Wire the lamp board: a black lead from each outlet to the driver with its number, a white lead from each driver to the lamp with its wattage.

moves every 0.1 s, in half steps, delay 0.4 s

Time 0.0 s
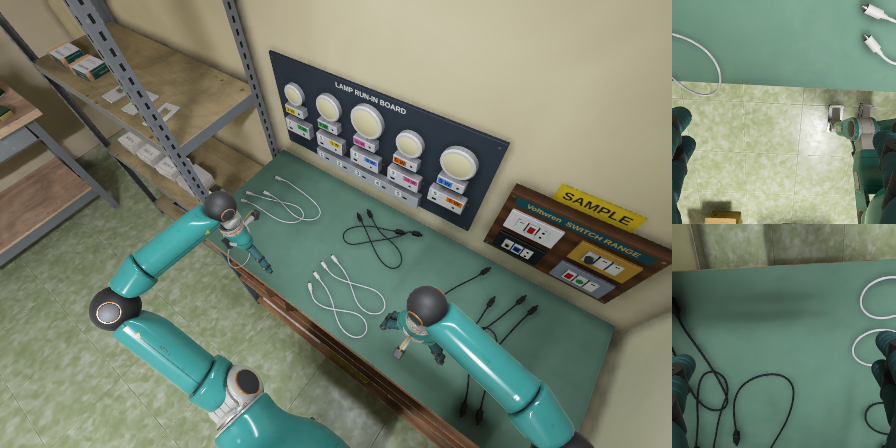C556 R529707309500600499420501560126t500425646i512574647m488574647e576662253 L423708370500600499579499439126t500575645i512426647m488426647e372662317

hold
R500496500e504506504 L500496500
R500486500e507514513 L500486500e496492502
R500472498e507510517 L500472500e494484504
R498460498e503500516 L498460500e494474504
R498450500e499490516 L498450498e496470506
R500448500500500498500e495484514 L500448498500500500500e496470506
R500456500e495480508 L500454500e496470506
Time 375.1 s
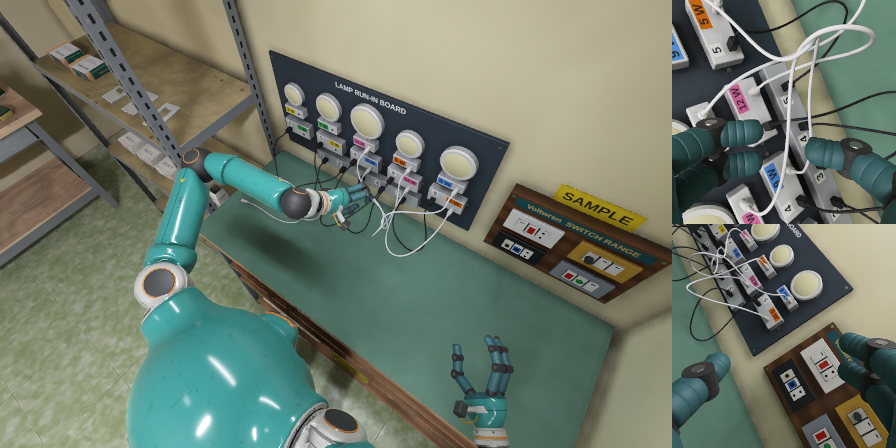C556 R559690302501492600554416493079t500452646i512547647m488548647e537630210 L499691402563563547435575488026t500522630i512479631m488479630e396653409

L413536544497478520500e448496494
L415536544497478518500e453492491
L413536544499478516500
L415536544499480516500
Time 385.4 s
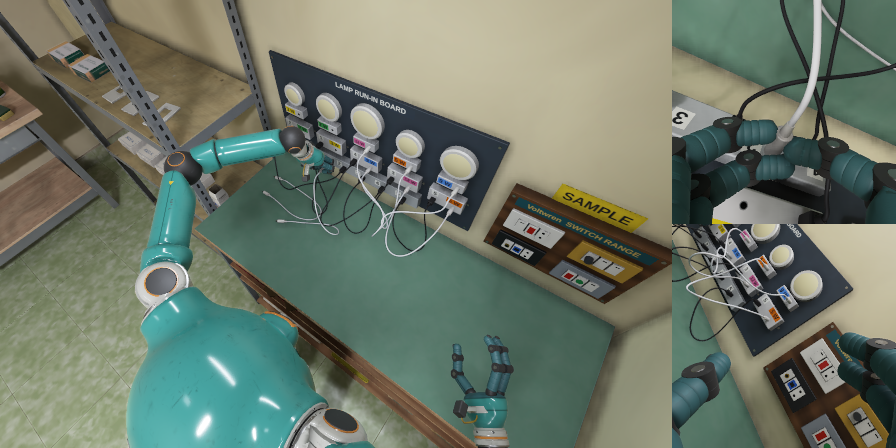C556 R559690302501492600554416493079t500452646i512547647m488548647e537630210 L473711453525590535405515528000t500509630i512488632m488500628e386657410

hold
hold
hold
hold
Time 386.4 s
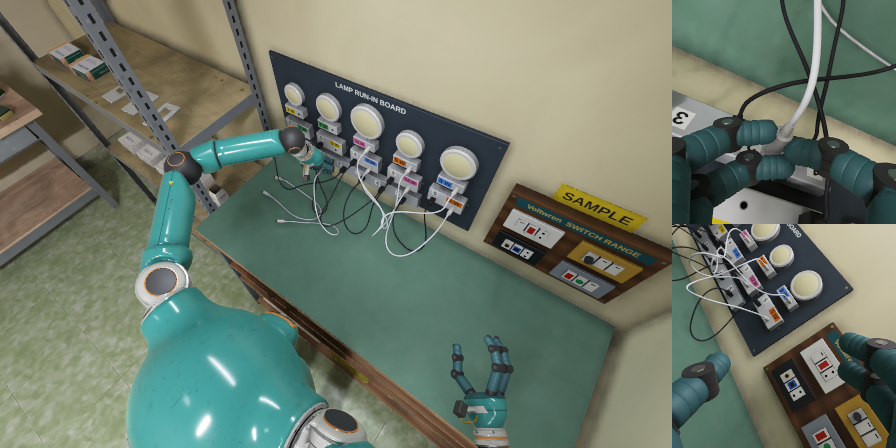C556 R559690302501492600554416493079t500452646i512547647m488548647e537630210 L473711453525590535405515529000t500509630i512488632m488500628e387656410

L513492519
L511496515
L509498513500500498500
hold
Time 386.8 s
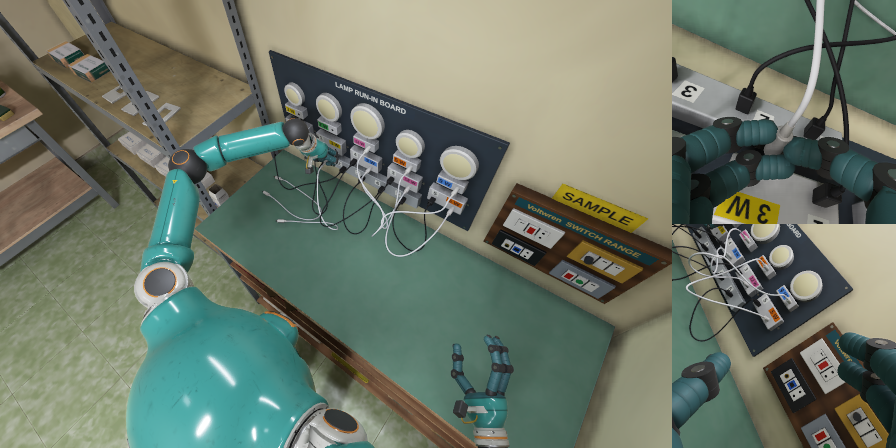C556 R559690302501492600554416493079t500452646i512547647m488548647e537630210 L477706459527589538406516531000t500509630i512488632m488500628e392656410

hold
hold
hold
hold
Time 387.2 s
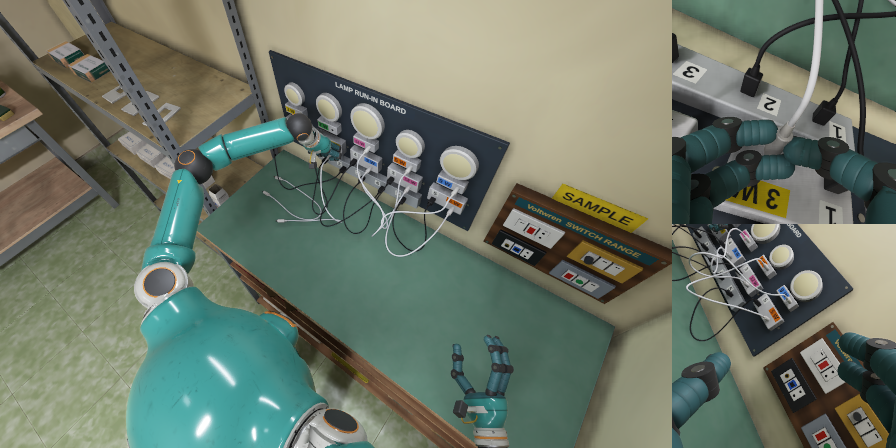C556 R559690302501492600554416493079t500452646i512547647m488548647e537630210 L480705462528588538406517531000t500509630i512488632m488500628e394656410

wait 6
L502498502
L504498504
L506498504
L506500506
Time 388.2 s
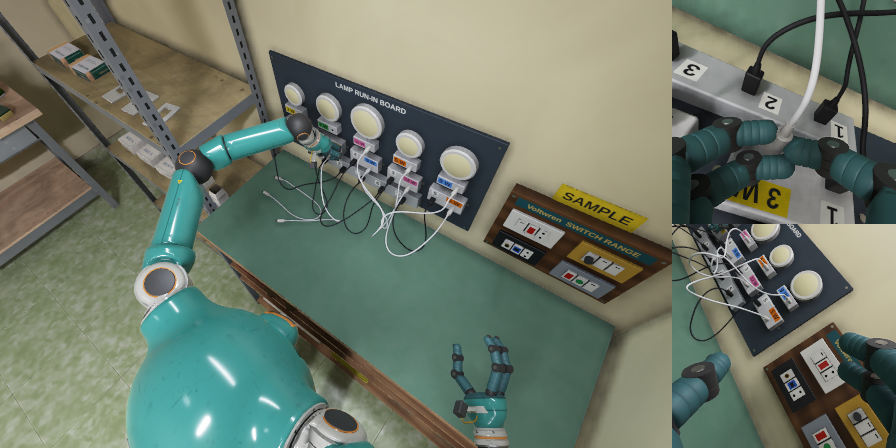C556 R559690302501492600554416493079t500452646i512547647m488548647e537630210 L479705462528588538406517531000t500509630i512488632m488500628e394656410

L506500506
L506500506
L504498504504500498500
L504496504508500495500t500491494m500503498
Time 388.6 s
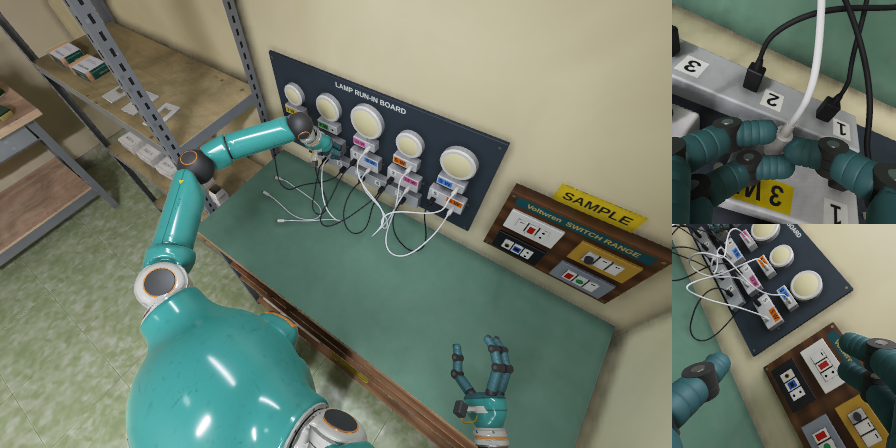C556 R559690302501492600554416493079t500452646i512547647m488548647e537630210 L480705464528588538406517531000t500509630i512488632m488500628e396657410

L504496506511500493500t500490493i500512493m500504497
L503494508513500493500t500489492i500513493m500505497
L505494510513500493500t500488491i500514492m500506496
L507494511513500491500
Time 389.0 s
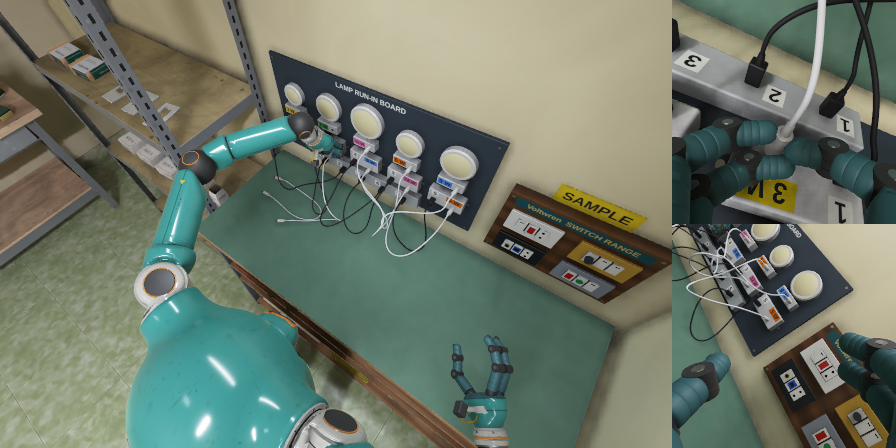C556 R559690302501492600554416493079t500452646i512547647m488548647e537630210 L481705464530587540407517531000t500509630i512488631m488500628e395657410

hold
hold
hold
hold
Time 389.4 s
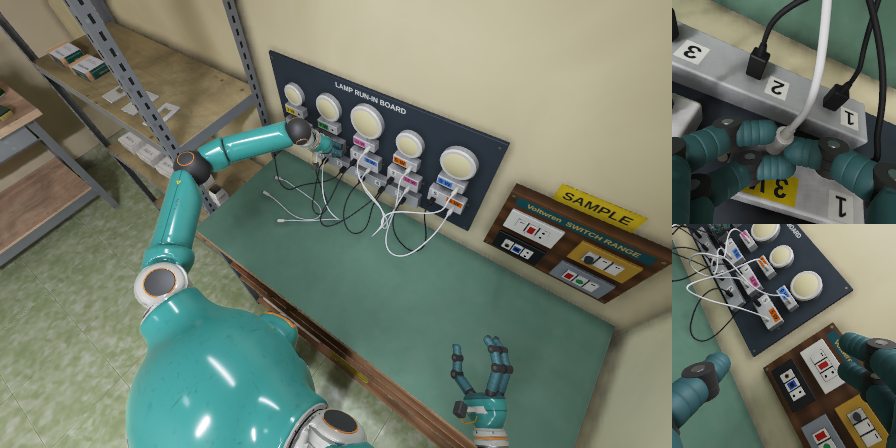C556 R559689301501492600554416493079t500452646i512547647m488548647e537630210 L482705465534581547408519533000t500509629i512488631m488501628e392657410

hold
hold
L505496510
L507498513
L509500515
L511498517
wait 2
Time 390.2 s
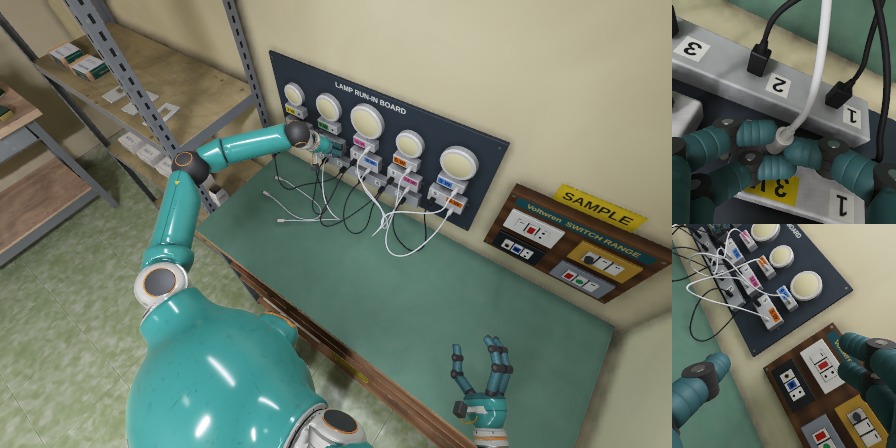C556 R559689301501492600554416493079t500452646i512547647m488548647e537630210 L482705465535581548408520534000t500509629i512488631m488501628e392658410

L509498517
hold
L509498515t500491495i500509496m500503498
L503500510t500497498i500503499m500501499
L502502504502500498500t500501500i500499500m500499500
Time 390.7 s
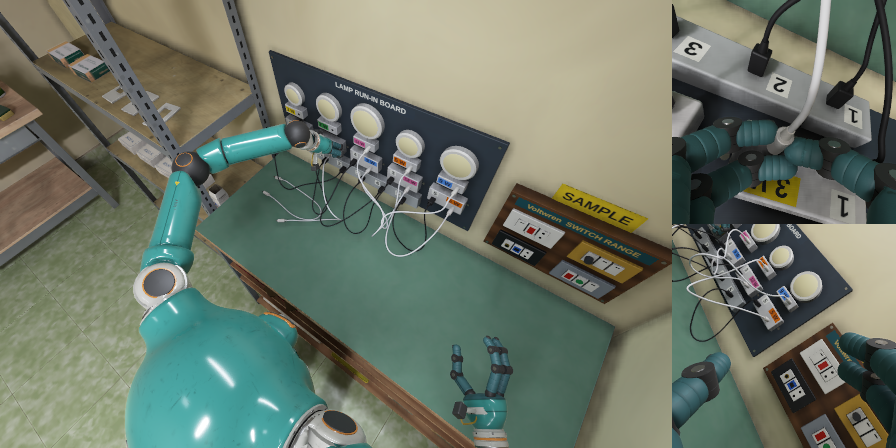C556 R559689301501492600554416493079t500452646i512547647m488548647e537630210 L482705465535580548408520534000t500509629i512488631m488502628e392658410

L502502500506504496500t500503500i500498500m500497500
L502502496509506493500t500504500i500496500m500495500
L500500494511508491500t500504500i500495500m500493500
L498498494511510491500t500506500i500494500m500484502
Li500498499
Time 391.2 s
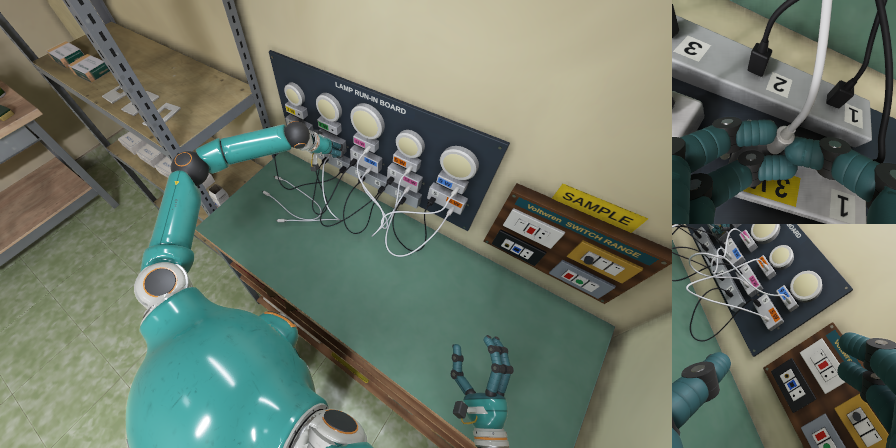C556 R559690302501492600554416493079t500452646i512547647m488548647e537630210 L482705465537579549409520535000t500510629i512487631m488502628e390658410

Lm500490502
hold
Li500501500m500498501
L500502500
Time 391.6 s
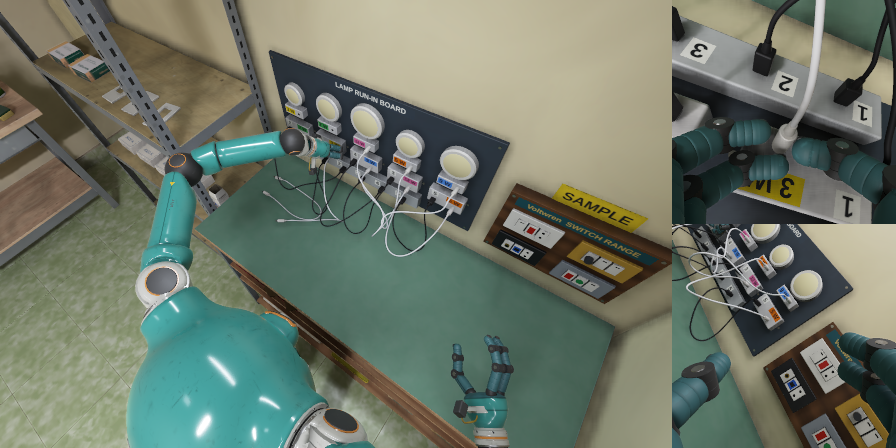C556 R559690302501492600554416493079t500452646i512547647m488548647e537630210 L482704464545573552412523542013t500516629i512482631m488490629e385659410

L500506498
L500508498t500495500i500505500m500504500
hold
Li500505500m500505500
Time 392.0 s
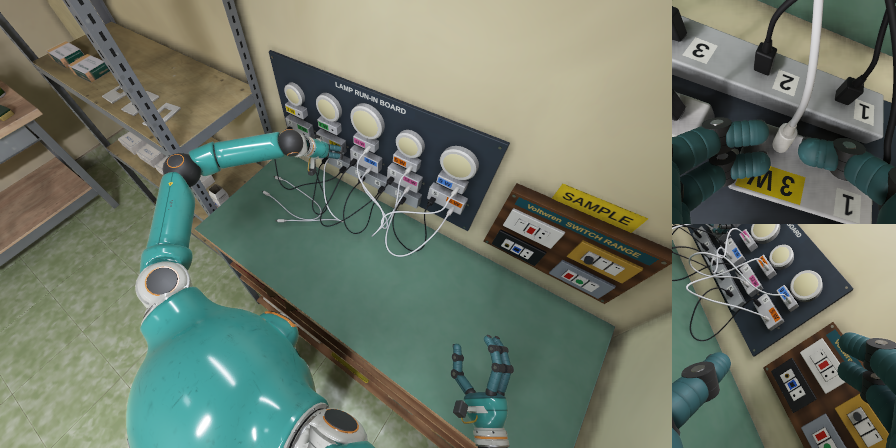C556 R559690302501492600554416493079t500452646i512547647m488548647e537630210 L482705464545573552413523542018t500518629i512483630m488484630e385659410

Lt500497500i500505500m500505500
Lt500497500i500505500m500505500
Lt500502500i500505500m500499500
L498502502t500498498i500502498m500502498
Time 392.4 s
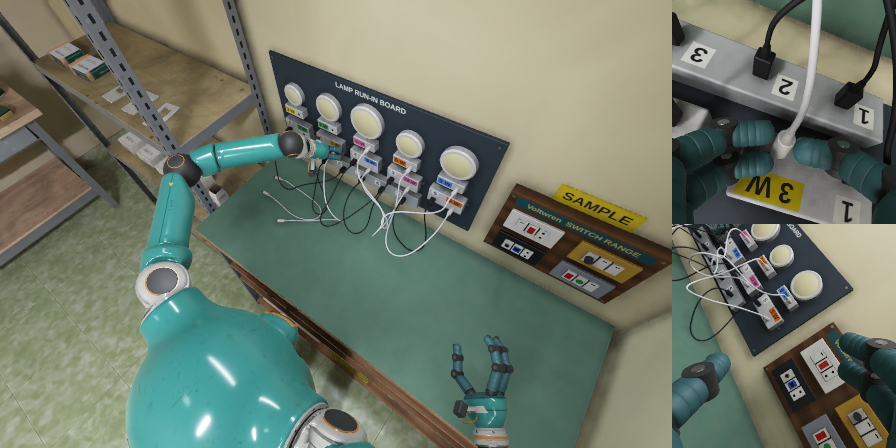C556 R559690302501492600554416493079t500452646i512547647m488548647e537630210 L482706464545573552413523542009t500514629i512487630m488487630e385660410

Lt500493495i500505496m500506496
Lt500489493i500507495m500509496
Lt500492495i500506497m500507497
L500500502t500491495m500508497
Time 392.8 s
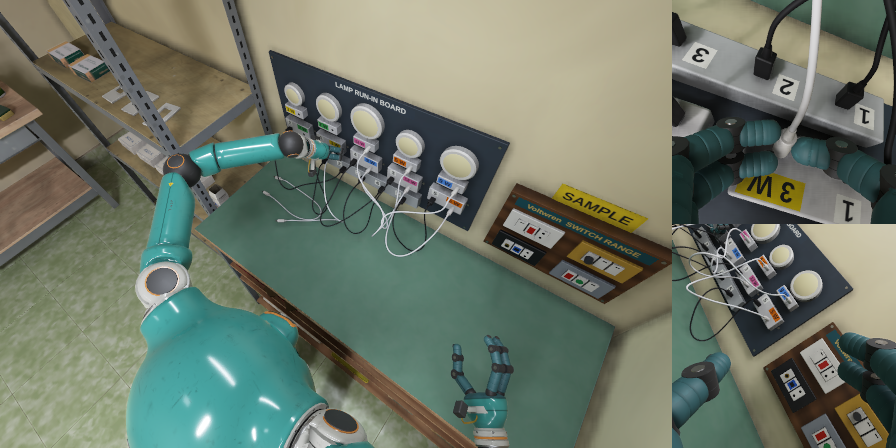C556 R559690302501492600554416493079t500452646i512547647m488548647e537630210 L482706464545573552413524542008t500514630i512490631m488489630e384660410

L500496504i500507497
L501492508t500490494i500508496m500510496
L503494510t500488493i500509495m500510495
L507494511t500489493i500510494m500506497
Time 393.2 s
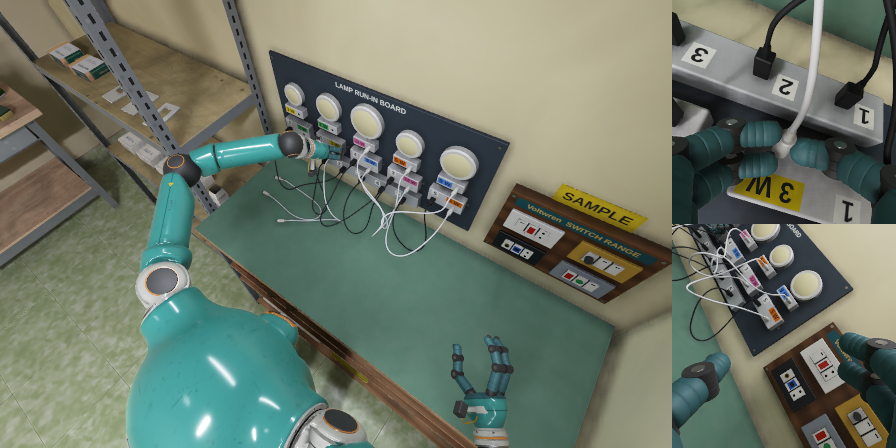C556 R559690302501492600554416493079t500452646i512547647m488548647e537630210 L482706464545573552413523542006t500513629i512491630m488489630e384660410

L509494511t500488493i500513494m500504499
L511494513
L513494513
L513492515
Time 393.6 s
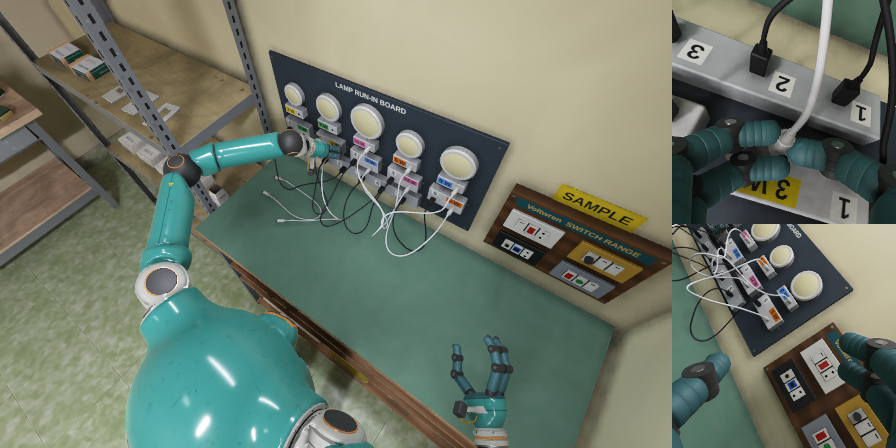C556 R559689301501492600554416493079t500452646i512547647m488548647e537630210 L482705465544573552412523542000t500511628i512490630m488498626e385660410

hold
hold
hold
hold
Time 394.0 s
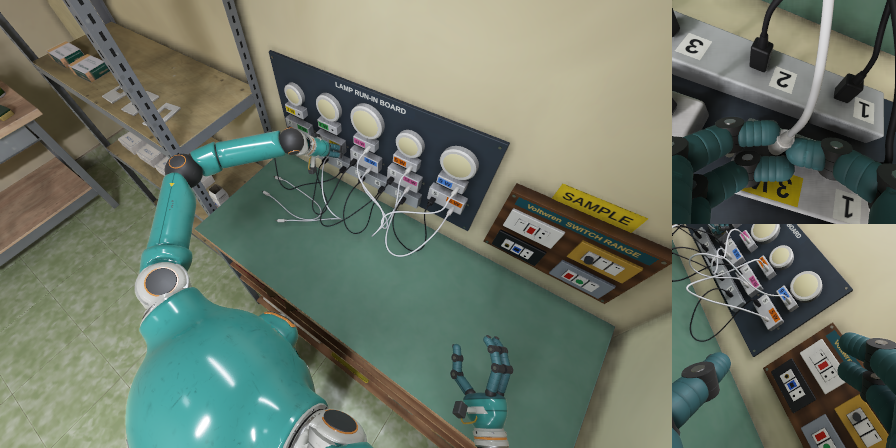C556 R559689301501492600554416493079t500452646i512547647m488548647e537630210 L482705466544573552412523542000t500510628i512489631m488500626e386660410

hold
L511494513
L511494515
hold
L511496513
L504498504e500492500
L498500498t500491495i500510496
L498500496t500497498i500504498
Lt500501500i500500499m500499500
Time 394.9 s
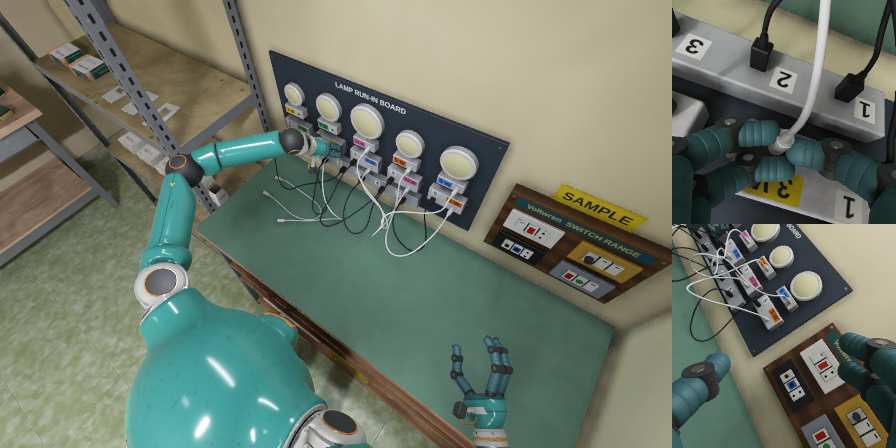C556 R559689301501492600554416493079t500452646i512547647m488548647e537630210 L482705466544573552412523542000t500510628i512489631m488500626e386660410

Lt500502500i500498500m500498500
Lt500504500i500497500m500496500
Lt500505500i500496500m500495500
Lt500508500i500493499m500488502
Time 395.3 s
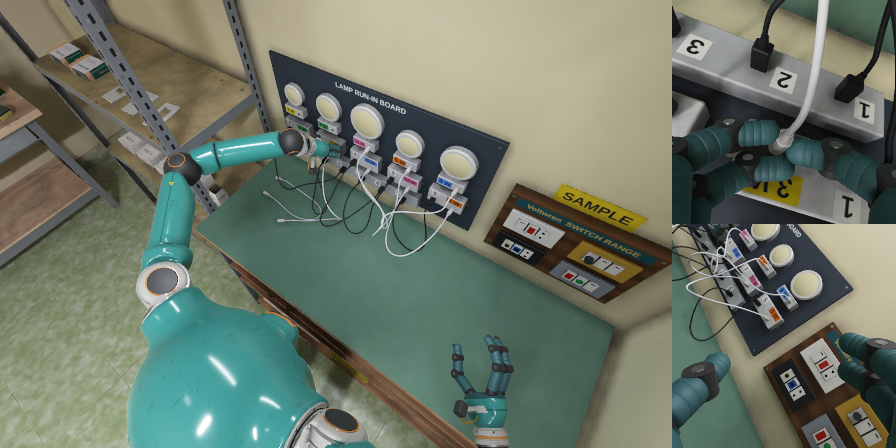C556 R559690302501492600554416493079t500452646i512547647m488548647e537630210 L482705465545573552413523542000t500511629i512488631m488500626e385659410

Lt500505500i500496499m500488503
Lm500490504
L500500500
Lt500502501i500498501m500493502
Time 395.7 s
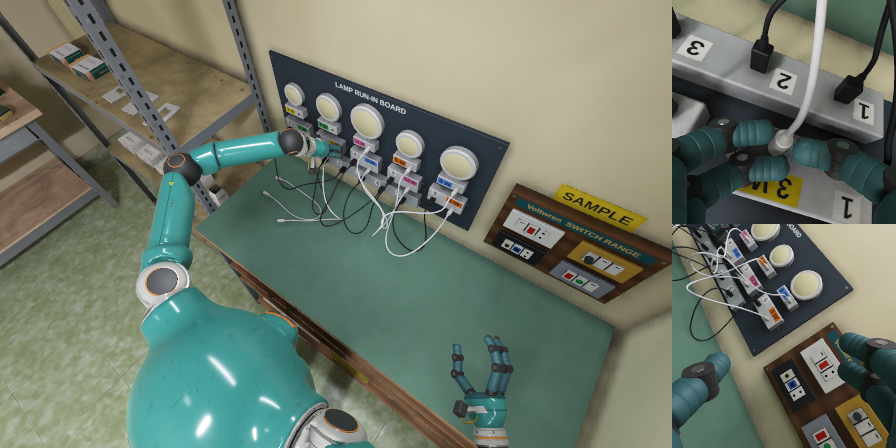C556 R559690302501492600554416493079t500452646i512547647m488548647e537630210 L482705465545573552412523542011t500516629i512484631m488494627e385659410

L496492496t500503501i500497500m500492501
L491484489m500492501
L485474483m500497500
L482468477
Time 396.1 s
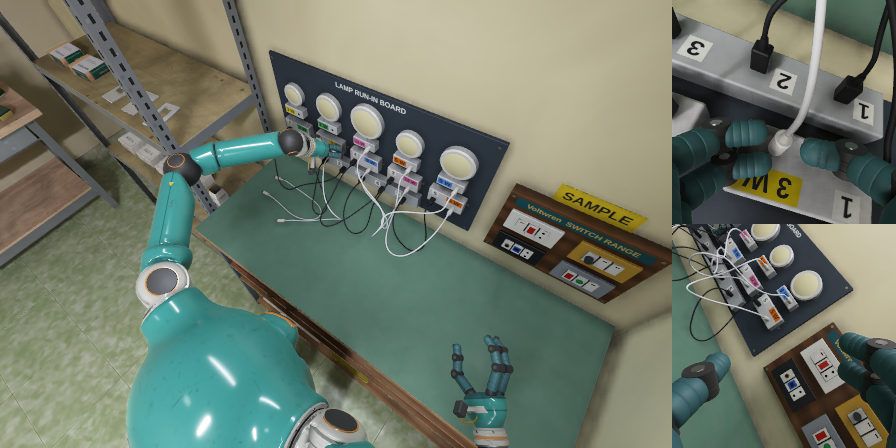C556 R559690302501492600554416493079t500452646i512547647m488548647e537630210 L482705465545573552413523542020t500519629i512482630m488484630e385659410

L474454468m500501500
L467442462m500501500
L463432455m500501500
L463432453
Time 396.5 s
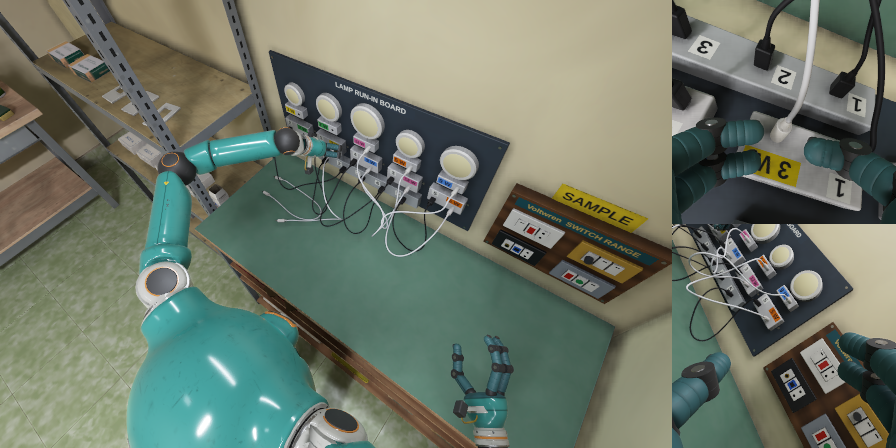C556 R559690302501492600554416493079t500452646i512547647m488548647e537630210 L479700462545572552413523542027t500522630i512479630m488478631e381656409

L469438460
L476454468
L487474483
hold
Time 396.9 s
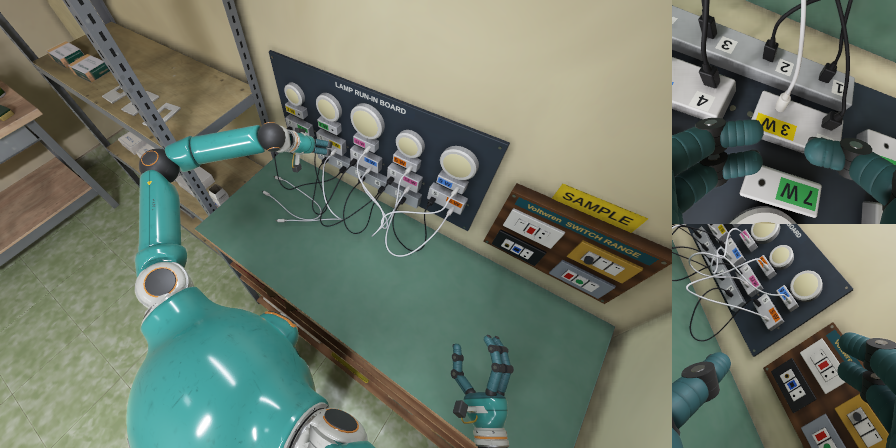C556 R559690302501492600554416493079t500452646i512547647m488548647e537630210 L471686452545572553413523543026t500522630i512479630m488479631e372650406

hold
hold
L479504483500500498500e475492488
L456508465
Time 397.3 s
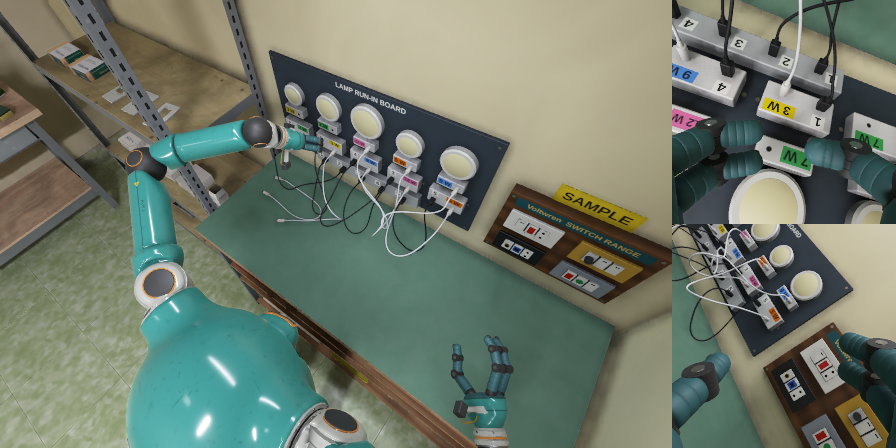C556 R559690302501492600554416493079t500452646i512547647m488548647e537630210 L468679448545573552413523543026t500522630i512479630m488479631e368647404

L433516459500502494500
L417528460501504492500
L408534464501504492500
L406538470499504492500
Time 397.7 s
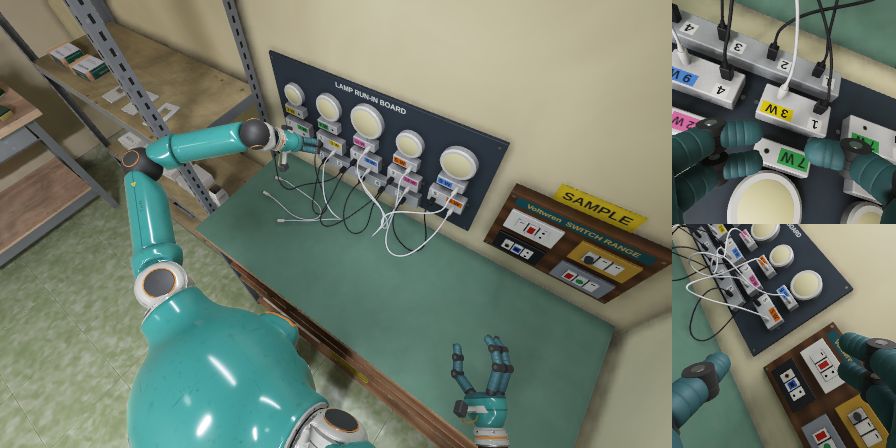C556 R559689302501492600554416493079t500452646i512547647m488548647e537630210 L463680444545572553413524542026t500522630i512479630m488479631e363646402

L406542474499502492500
L405542478501500492500
L407544482500498494500e436486409
L407550486500496494500e448488412
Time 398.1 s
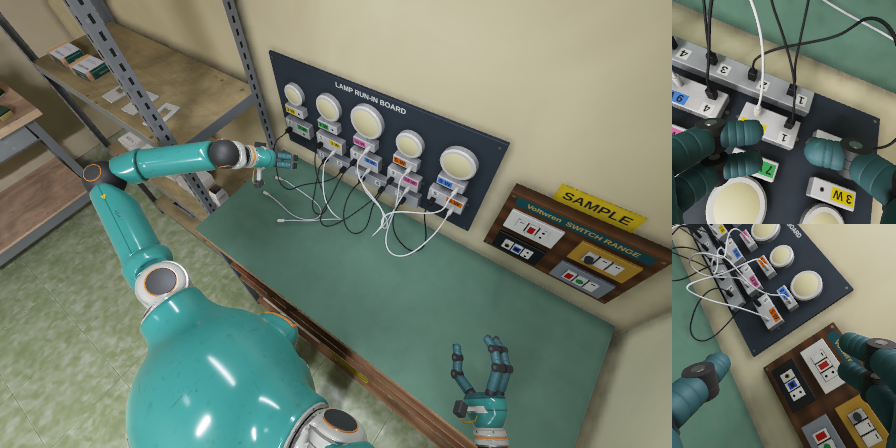C556 R559690302501492600554416493079t500452646i512547647m488548647e537630210 L444687437551569552416529545026t500522630i512479630m488479631e341645388

L410552490500494494500e459488421
L412554492500488494500
L416560496500480496500
L422564501498474500500
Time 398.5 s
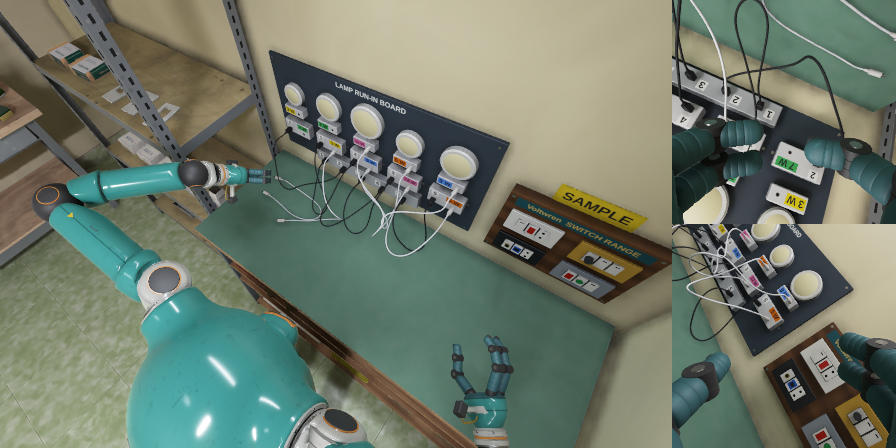C556 R559690302501492600554416493079t500452646i512547647m488548647e537630210 L423697432554565553417534544026t500522630i512479630m488479631e326642368

L439560506496468502500
L457554509496464502500
L473544512494464502500e500532528
L485538515494464504500e509522543
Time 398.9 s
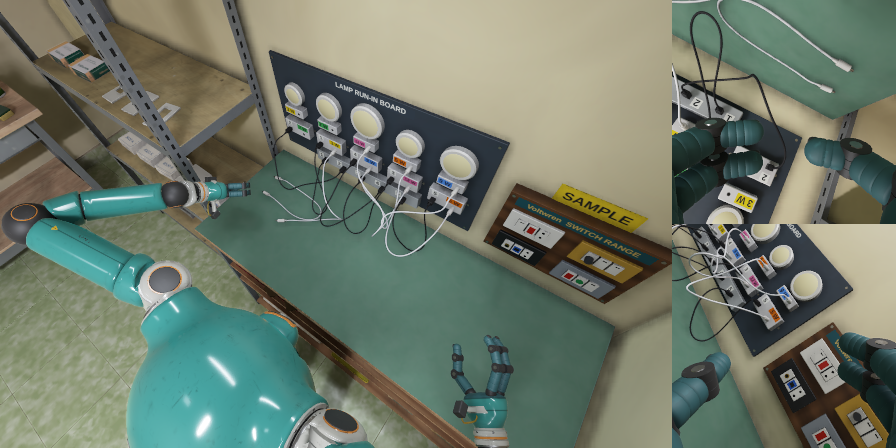C556 R559690302501492600554416493079t500452646i512547647m488548647e537630210 L404710432548564560412537532026t500522630i512479630m488479631e321642356

L493534518494464506500
L501530516492464505500
L507526519492464505500
L511526519492464505500
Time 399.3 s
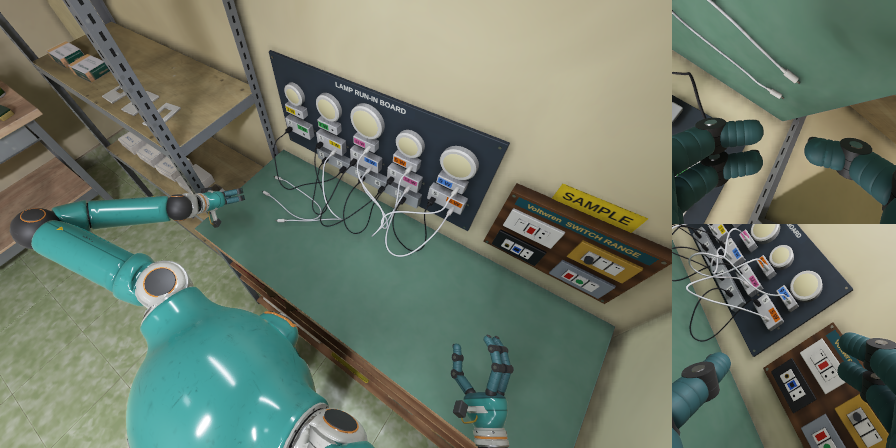C556 R559689302501492600554416493079t500452646i512547647m488548647e537630210 L397720435530567568407536506026t500522630i512479630m488479631e321648362

L515524519492464503500
L519522519492464503500
L523522520492464505500
L525522522490464505500
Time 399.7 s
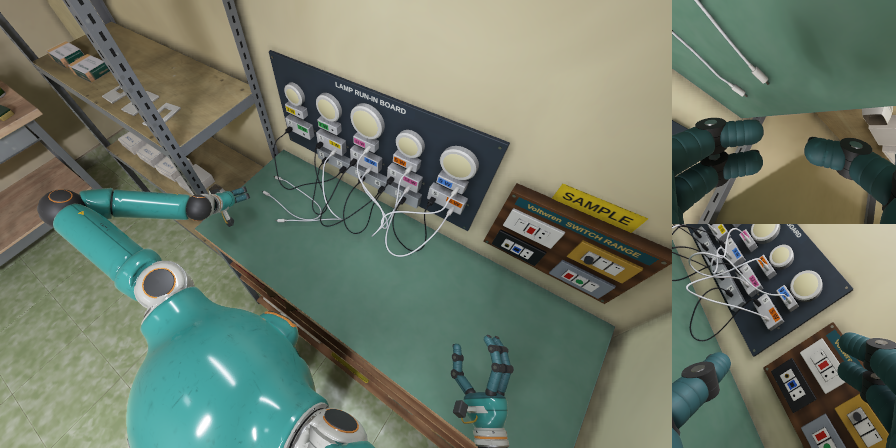C556 R559690302501492600554416493079t500452646i512547647m488548647e537630210 L397726438508572569408532478026t500522630i512479630m488479631e330648378

L526522524490464503500
L526522524490466503500
L525522522492472503500e566500539
L519518517494480502500
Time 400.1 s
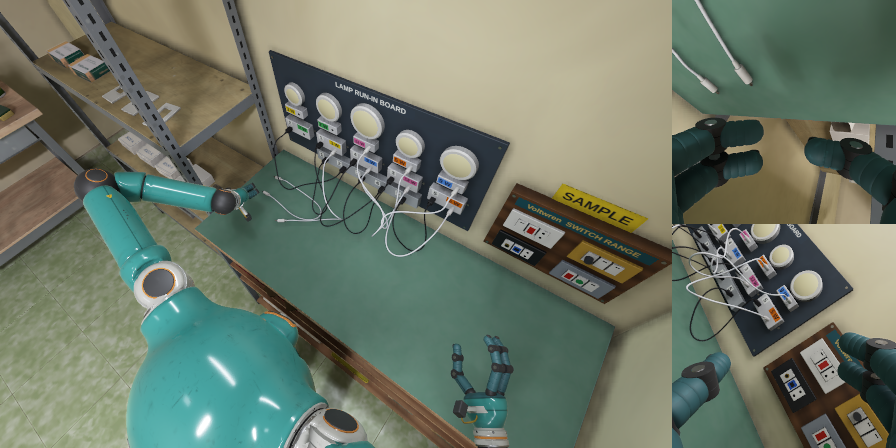C556 R559690302501492600554416493079t500452646i512547647m488548647e537630210 L401732443487576563417526451026t500522630i512479630m488479631e345649393

L511510511498490500500
hold
hold
hold
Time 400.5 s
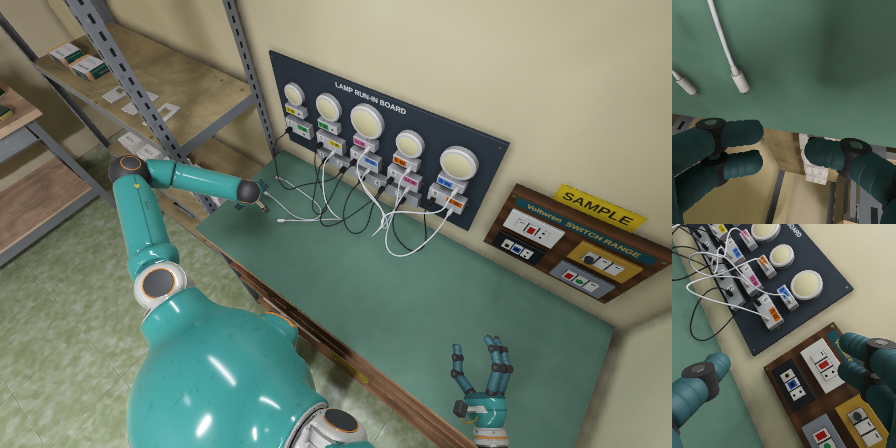C556 R559690302501492600554416493079t500452646i512547647m488548647e537630210 L406736447473580554429521433026t500522630i512479630m488479631e360650402

hold
hold
L500518504
L499538512
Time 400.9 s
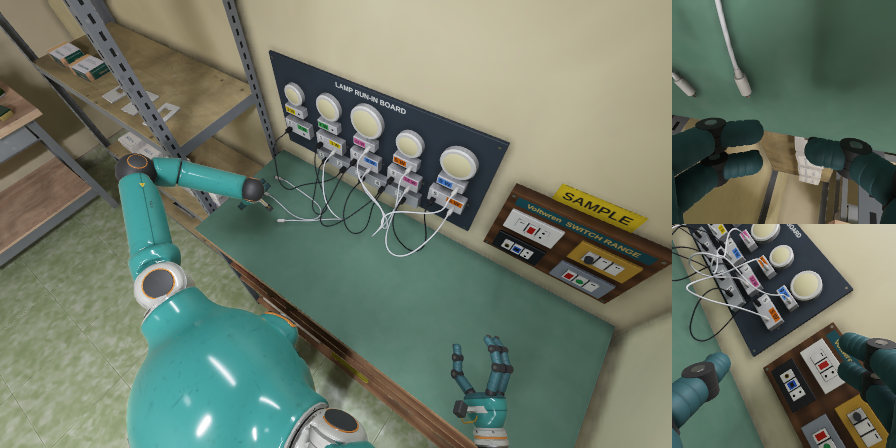C556 R559690302501492600554416493079t500452646i512547647m488548647e537630210 L407737448472580554430521432026t500522630i512479630m488479631e361650402

L504546532500502500500t500498499i500502500m500502500
L509542551t500498500m500503500
L514530555500502500500t500497498i500502499m500502499
L520516554t500499500i500501500m500501500
L521506544500502500500t500498499i500502499m500502499
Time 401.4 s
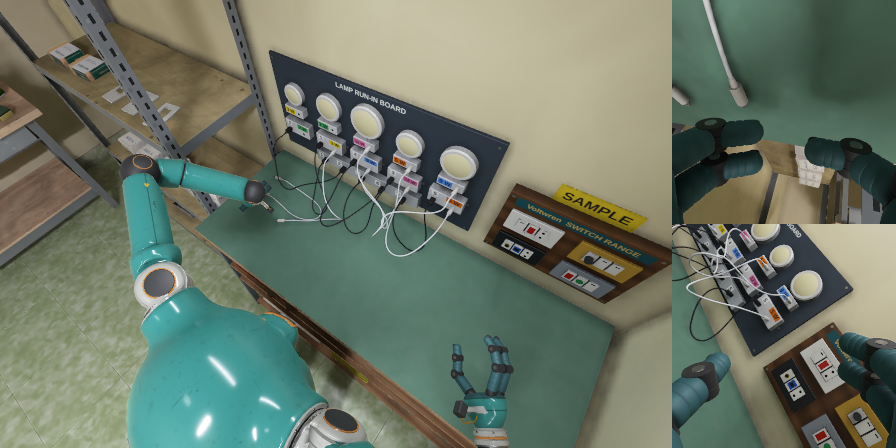C556 R559690302501492600554416493079t500452646i512547647m488548647e537630210 L407744451472580554429521433026t500522630i512479630m488479631e364653404

L520502531t500500501i500501501m500501501e528502508
L511510515t500499500i500501500m500501500
L504518504t500501501i500499501m500500501
L500520500t500500501i500500501
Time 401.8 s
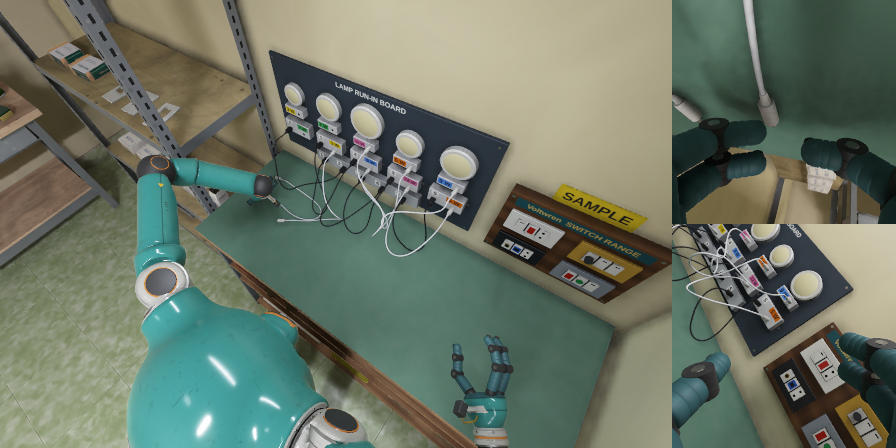C556 R559690302501492600554416493079t500452646i512547647m488548647e537630210 L411748462473580554429520433021t500519629i512481630m488481630e371657407

L500514500
L500508500
hold
L500500500
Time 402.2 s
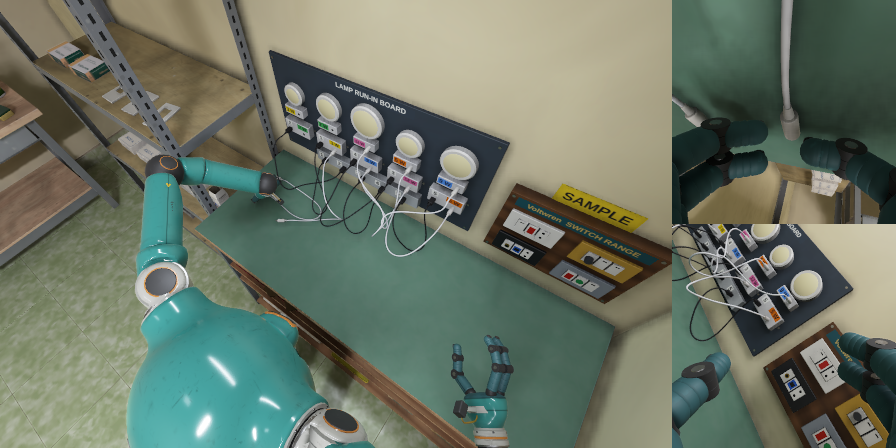C556 R559690302501492600554416493079t500452646i512547647m488548647e537630210 L412751464473580554428520433021t500519630i512481631m488482631e374658408

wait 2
L500506500i500500499
L500512500t500496500i500505500m500505500
Lt500495500i500506500
L502504500i500505500m500506500
Lt500496500i500506500m500506500
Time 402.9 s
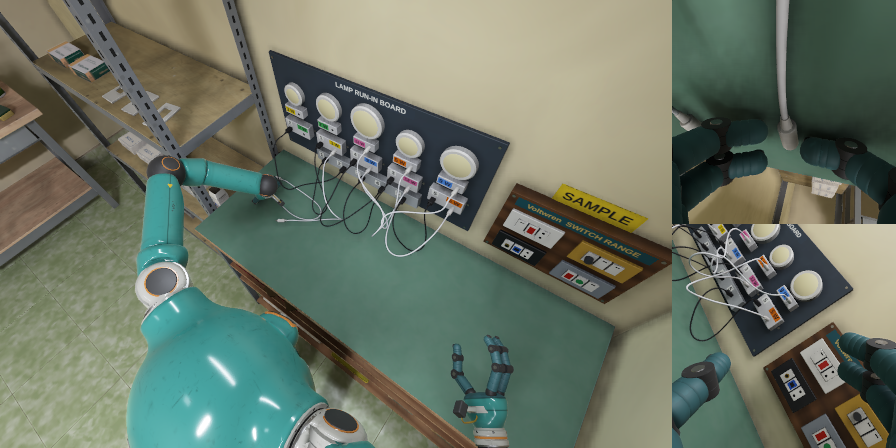C556 R559690302501492600554416493079t500452646i512547647m488548647e537630210 L412753464473580554428521433021t500519630i512482631m488482631e374659408

Lt500497500i500506500m500506500
Lt500497499m500506499
Lt500496499i500506499m500506499
Lt500496500i500507499
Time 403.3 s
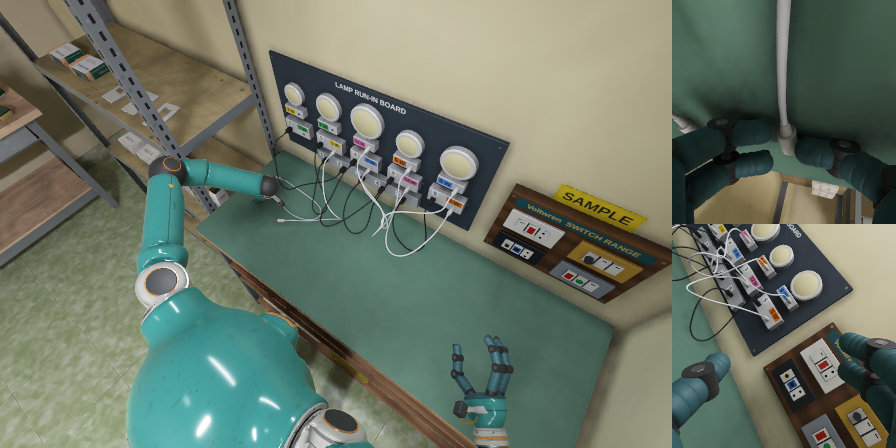C556 R559690302501492600554416493079t500452646i512547647m488548647e537630210 L413753465473580554428521433011t500515630i512486631m488487631e375660409

Lt500499499i500504498m500501499
Lt500495495i500508495m500504497
Lt500490492i500512493m500507495
Lt500489492m500507495
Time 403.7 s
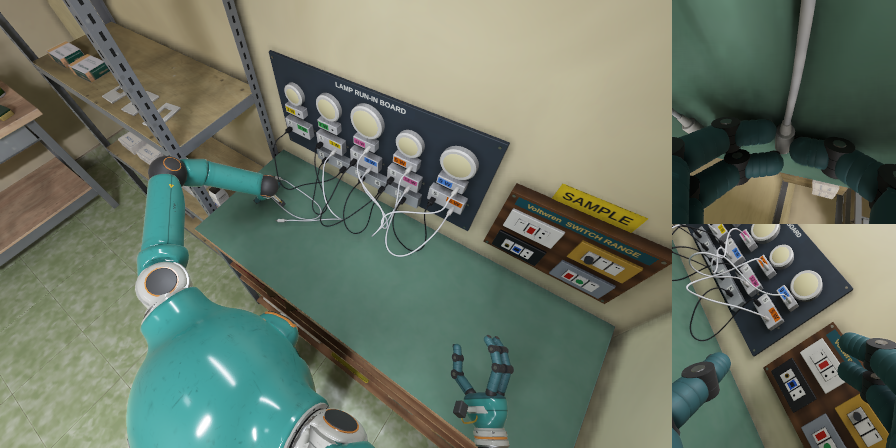C556 R559690302501492600554416493079t500452646i512547647m488548647e537630210 L413753465473580554428521433004t500511630i512487632m488494630e375660409

Lt500489493i500514494m500506497
Lt500489493
Li500515493
Lt500488493m500504498
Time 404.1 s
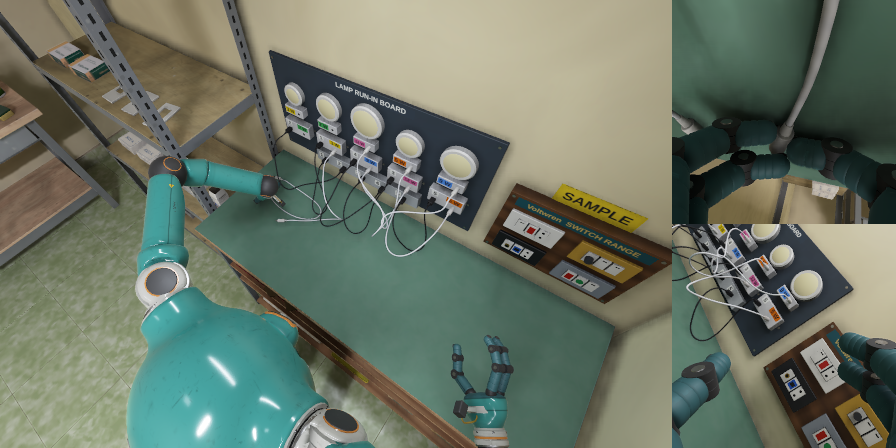C556 R559690302501492600554416493079t500452646i512547647m488548647e537630210 L413753465473580554429521433000t500510629i512487631m488499627e375660409

hold
hold
L489502491
L481496487t500488491i500517492m500505497
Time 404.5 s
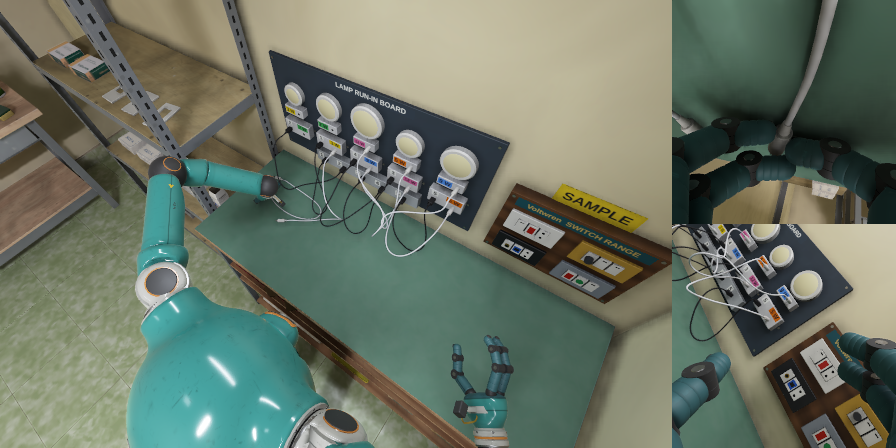C556 R559690302501492600554416493079t500452646i512547647m488548647e537630210 L413753464473580554428521433000t500509629i512487631m488501627e375660409

L469484488
L460470493502502500500t500489492i500516492
L450452497502504496500t500491494i500512494m500502499
L442436502504504494500
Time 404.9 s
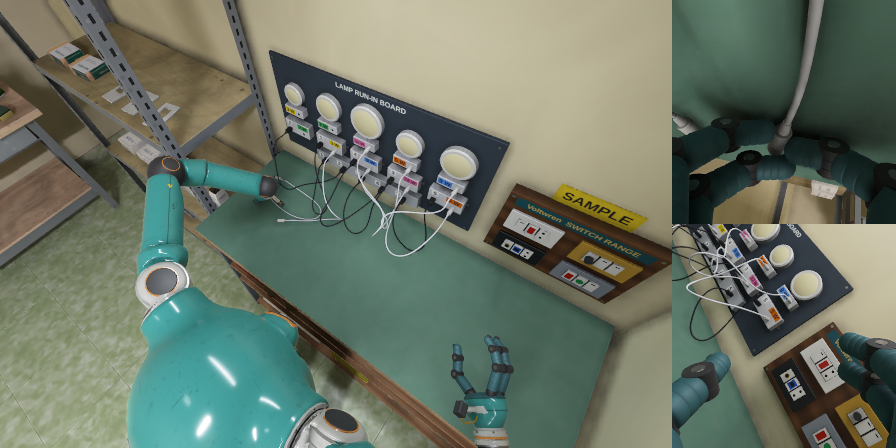C556 R559690302501492600554416493079t500452646i512547647m488548647e537630210 L411753463473580554428521433000t500509630i512487632m488501628e373659408

L439424506504506494500
L441416506504506494500
L450410505505506492500
L456408505505506492500
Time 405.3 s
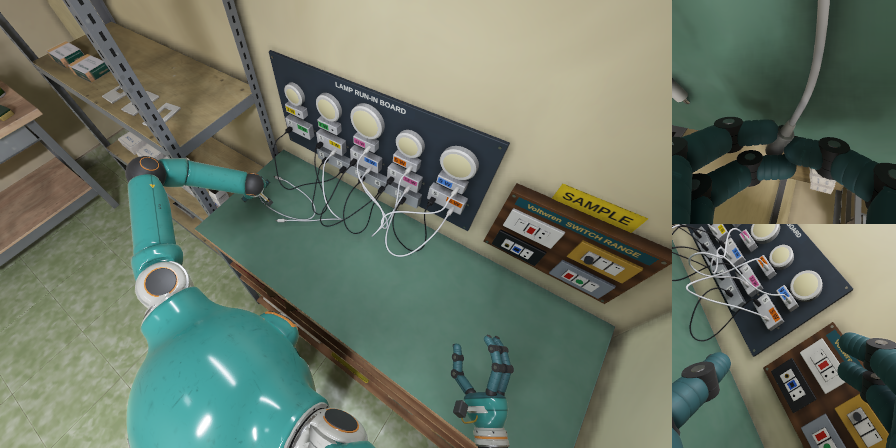C556 R559689302501492600554416493079t500452646i512547647m488548647e537630210 L400743462476579556427524435000t500509630i512488632m488501628e359653402

L464404504504506494500
L472400500504506494500
L482398497505506492500
L488398493505506492500
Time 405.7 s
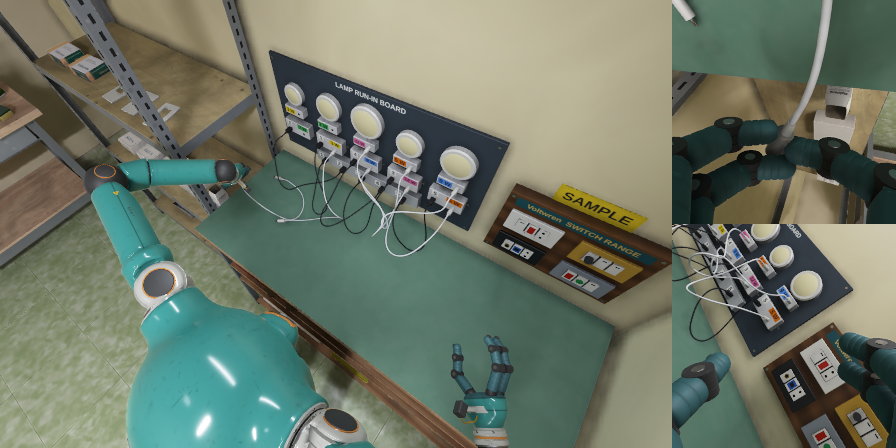C556 R559690302501492600554416493079t500452646i512547647m488548647e537630210 L389723464484578560426530440000t500509630i512488632m488501628e342648390

L497398488504508494500e474506470
L507398484504508494500e483508481
L515400483503506492500
L521402479503506492500
